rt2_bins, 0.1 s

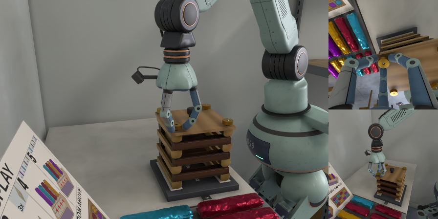R 435 228 197, 0 0 -100, -72 -70 0, 30, tips 0 -23 146, 20 10 147, -20 12 147. Base. Camera 637 850 444, -25 -92 -31, -96 27 0

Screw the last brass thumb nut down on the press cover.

0 128 128 128 128 128 166 199 128 128 128 128 128 128 128 128 128 128 128 128
